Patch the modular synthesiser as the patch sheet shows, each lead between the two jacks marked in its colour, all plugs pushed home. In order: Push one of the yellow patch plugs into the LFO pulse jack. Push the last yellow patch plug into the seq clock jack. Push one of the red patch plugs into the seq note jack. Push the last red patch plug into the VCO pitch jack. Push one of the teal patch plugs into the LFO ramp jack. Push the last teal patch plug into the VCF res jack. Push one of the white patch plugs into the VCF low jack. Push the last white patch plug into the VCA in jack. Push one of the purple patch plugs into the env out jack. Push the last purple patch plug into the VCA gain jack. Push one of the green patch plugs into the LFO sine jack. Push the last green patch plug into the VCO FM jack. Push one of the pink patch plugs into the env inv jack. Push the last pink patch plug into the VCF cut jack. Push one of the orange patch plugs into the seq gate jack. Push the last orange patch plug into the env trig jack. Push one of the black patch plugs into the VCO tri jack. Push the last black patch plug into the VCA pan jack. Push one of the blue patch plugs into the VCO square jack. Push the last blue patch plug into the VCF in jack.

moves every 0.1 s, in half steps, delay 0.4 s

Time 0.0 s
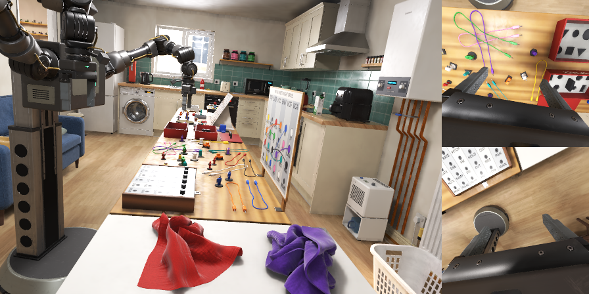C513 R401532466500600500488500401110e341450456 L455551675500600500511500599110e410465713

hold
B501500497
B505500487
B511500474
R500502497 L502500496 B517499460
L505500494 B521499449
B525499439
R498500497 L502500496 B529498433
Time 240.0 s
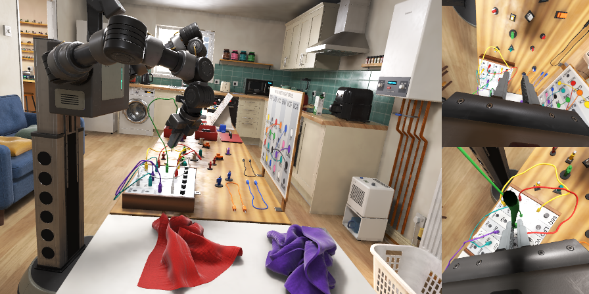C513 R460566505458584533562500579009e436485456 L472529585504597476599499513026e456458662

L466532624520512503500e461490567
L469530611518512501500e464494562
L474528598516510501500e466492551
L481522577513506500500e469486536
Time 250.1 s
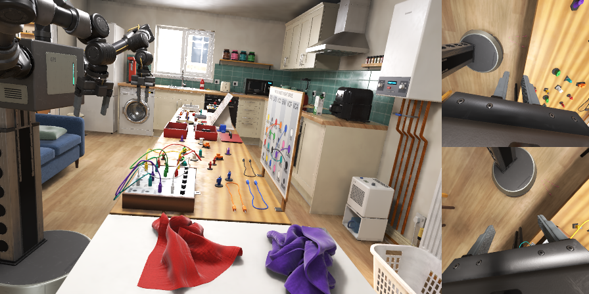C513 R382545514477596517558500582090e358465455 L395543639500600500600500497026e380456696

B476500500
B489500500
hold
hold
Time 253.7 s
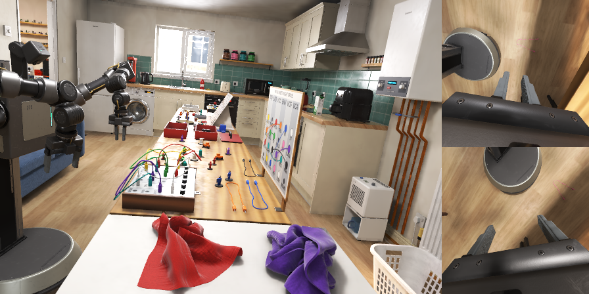C513 R360601516476596517558500582090e337521457 L374599641500600500600500497026e358511698

R500546500e500546500 L500546500e500546500
R500546500e499546498 L500546500e500546500
R500546500e500546500 L497546500e500546500
R500546500e500546500 L500546500e500546500
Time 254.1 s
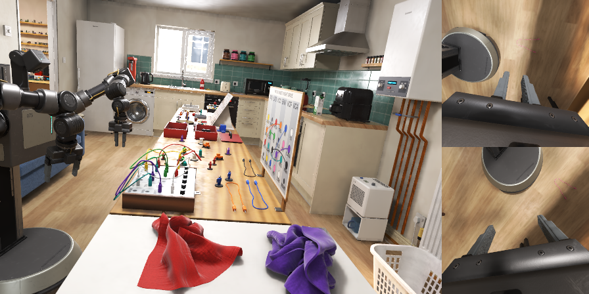C513 R360609516476596517558500582090e337529457 L374608641500600500600500497026e358520698

R500546500e500546500 L500546500e500546500
R500546500e499546498 L500546500e500546500
R500544500e499544498 L500544500e500544500
R499542498e499544498 L500544500e500544500
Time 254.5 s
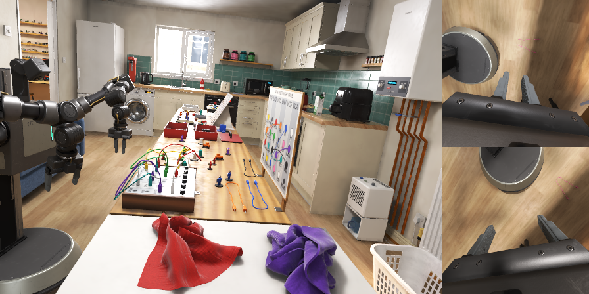C513 R360617516476596517558500582090e337536457 L374615641500600500600500497026e358526698

R500542500e500544500 L500544500e500544500
R500546500e500546500 L500546500e500546500
R498546501e500546500 L500546500e500546500
R500546500e500546500 L500546500e500546500
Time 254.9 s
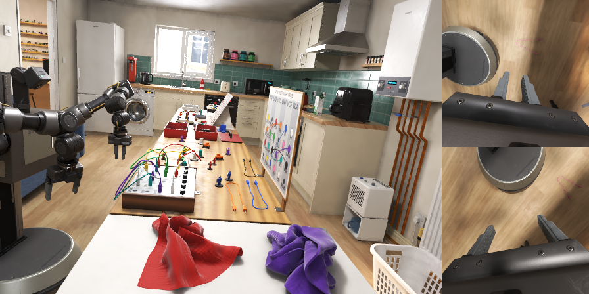C513 R360627516476596517558500582090e337547457 L374625641500600500600500497026e358537698

R500546500e500546500 L498544501e500546500
R500544500e500544500 L498542501e498544501
R500536500e497540500 L500536500e496540501
R500528500e496534501 L500530500e493534500
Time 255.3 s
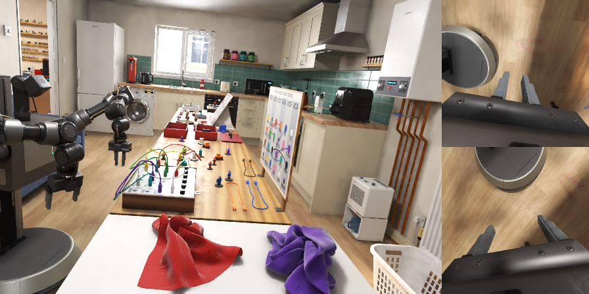C513 R360636516476596517558500582090e337556457 L374634641500600500600500497026e358546698

R500522500e496526501 L500522500e494526499
R498514501 L500514500e497516500
R500508500
R500502500
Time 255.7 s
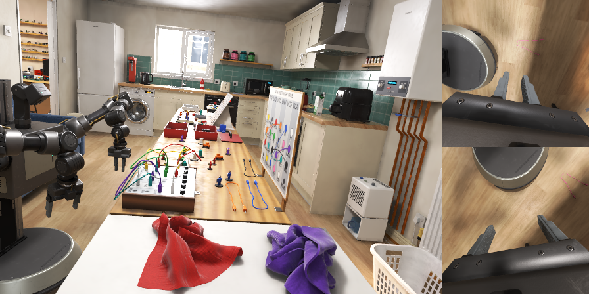C513 R360643516476596517558500582090e336563457 L374641641500600500600500497026e358554698

hold
hold
R500502500
R500508500 L499508498
R500520500e500520500 L499520498e502520499
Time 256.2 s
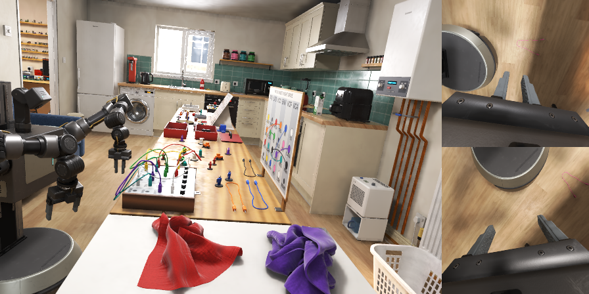C513 R360645516476596517558500582090e336565457 L374643641500600500600500497026e357556698

R500536500e500536500 L500536500e500538500
R500550500e500550500 L501550502e498550501
R500558500e502556499 L500558500e503556500
R500562500e503558498 L500562500e506558501
R500556500e502554499 L500556500e503554500
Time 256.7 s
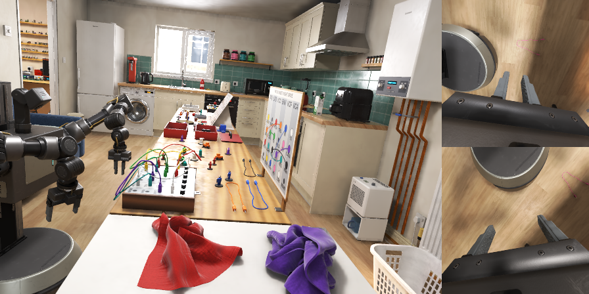C513 R360648516476596517558500582090e336569457 L374647641500600500600500497026e358559698

R500550500e500550500 L500552500e500550500
R498546501e499548498 L498546501e498548501
R500548500e500548500 L500548500e500548500
R500548500e500548500 L500546500e500548500
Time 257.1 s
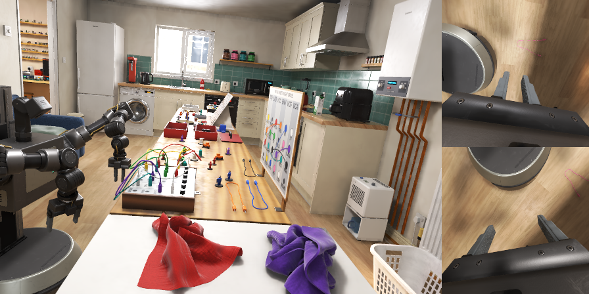C513 R360660516476596517558500582090e337580457 L374658641500600500600500497026e358570698

R500548500e500548500 L500548500e500548500
R500546500e499548498 L500546500e500548500
R500542500e497544500 L500542500e497544500
R500530500e496534501 L500530500e493534500
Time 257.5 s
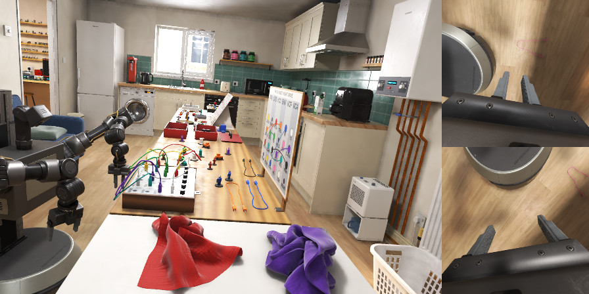C513 R360669516476596517558500582090e337589457 L374667641500600500600500497026e358579698

Le494518499
hold
R500500500
hold
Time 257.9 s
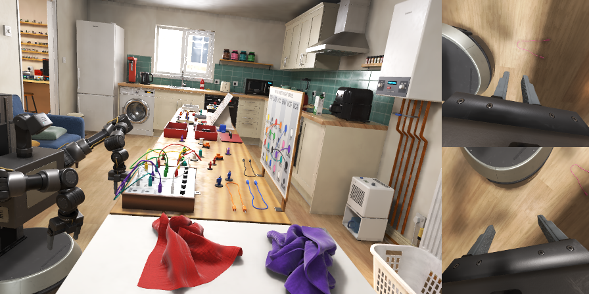C513 R360676516476596517558500582090e337596457 L374675641500600500600500497026e358586698

hold
hold
L504520502500506500500
L508540507500512500500
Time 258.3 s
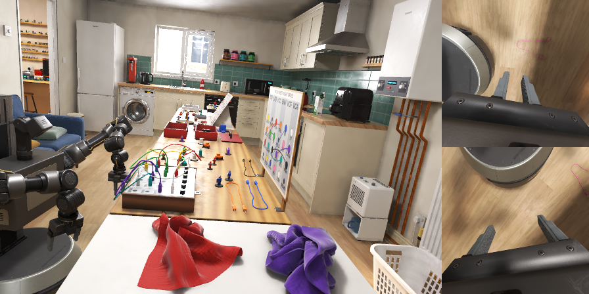C513 R360677516476596517558500582090e336598457 L374676641500600500600500497026e357588698

L513564510500518500500
L517580512500522500500
L522602516500530500500
L526616518500534500500e540578503
L527626519499536498500e537584499
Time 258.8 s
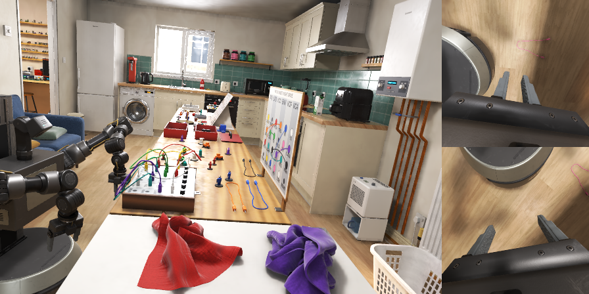C513 R360677516476596517558500582090e336598457 L374679642500600500600500493026e359591698

L530628520499538498500e533586500
L529628521500538497500e530590500
L529628521500538497500e524602505
L527628519499538498500e518610504
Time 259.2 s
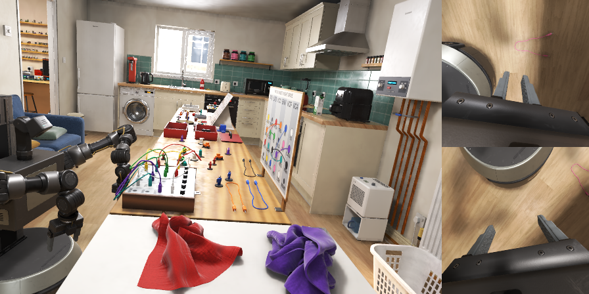C513 R360677516476596517558500582090e336598457 L379700645499600500596501472026e368607699

L529630521500538500500e512606506
Re500500500 L530628520500538500500e509600498
L530628520500540497500e504602495
L530626520499540498500
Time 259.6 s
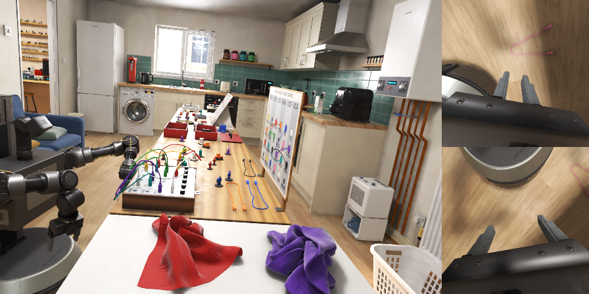C513 R360677516477596517558500582090e336598457 L384725649500600500586500449026e373626699

L531628521499542498500e496596491
L533622520499542498500e495592484
L531618521500540497500
L529604518500536497500
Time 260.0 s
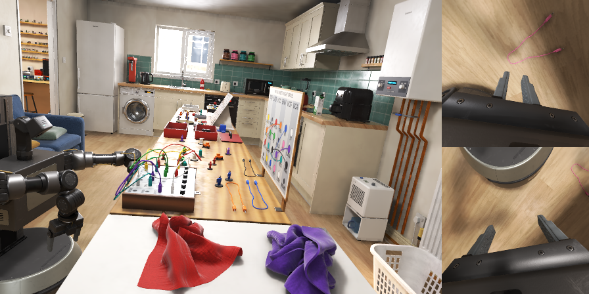C513 R360677516476596517558500582090e336598457 L390750653499600500570501429026e374645698

L525586513499530498500
L520562510499524498500e493554480
L513544508499516498500
L506524505
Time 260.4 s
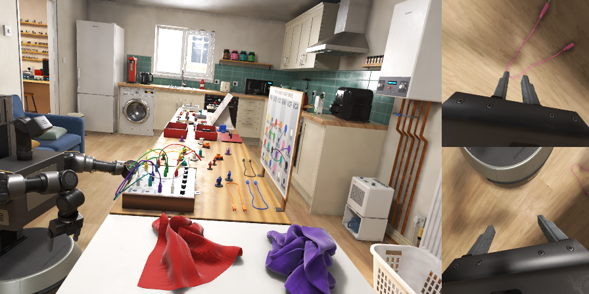C513 R360677516476596517558500582090e336598457 L396773657499600500549501413026e374662694

L503510500499504498500
L502500499
hold
hold
